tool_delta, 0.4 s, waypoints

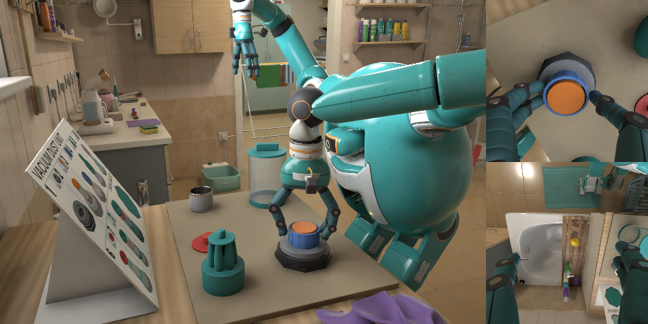R 1 81 1240, 0 100 0, 40 0 -92, 126, tips 0 -75 146, 12 74 147, -12 74 147. L 107 341 654, -1 100 0, -100 -1 7, 61, tips 0 39 145, 12 -39 147, -12 -39 147. Base. Camera 417, -1 30 95, 100 3 0

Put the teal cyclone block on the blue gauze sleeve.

R500500500 L513521457500500500526t500514500i500488500m500487500 B500500500
